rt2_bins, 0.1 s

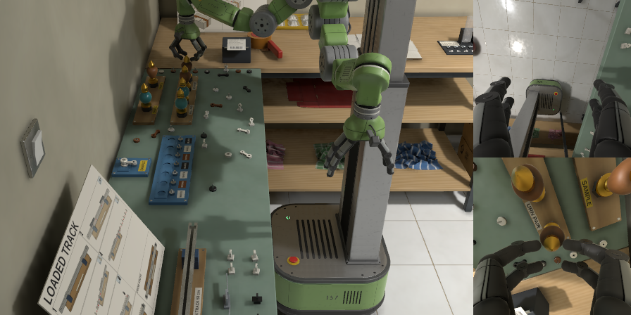R 542 -334 98, 0 0 -100, 93 -36 0, 29, tips 18 -23 131, 18 23 131, -18 22 130, -18 -22 130. L 54 565 210, 0 0 -100, 100 7 0, 126, tips 18 74 147, 18 -74 147, -18 -74 147, -18 74 147. Base. Camera 348 1728 1016, 0 -83 -56, -100 0 -1

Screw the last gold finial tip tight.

0 131 128 128 128 128 173 197 128 128 128 128 128 128 128 128 128 128 128 128 128 128 128 128 128 128 0 128 128 128 128 128 128 128 128 128 128 128 128 128 128 128
